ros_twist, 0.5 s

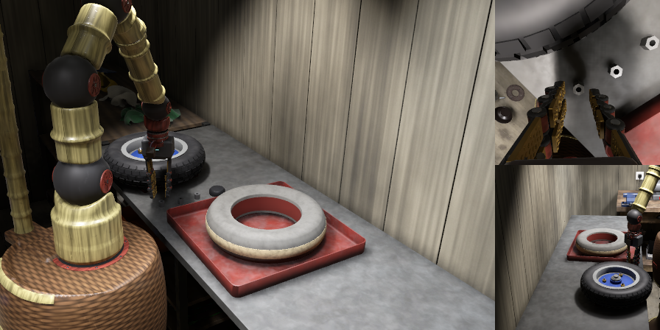R 423 175 58, 0 0 -100, 56 -83 0, 32. Base. Camera -600 -960 849, 72 55 -42, 62 -78 3

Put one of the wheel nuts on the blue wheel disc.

twist: {linear: {x: 0.001, y: -0.002, z: -0.036}, angular: {x: 0.00, y: 0.00, z: 0.03}}
gripper: {position: 0.032}
cmd_vel: {linear: {x: 0.000, y: 0.000}, angular: {z: 0.000}}
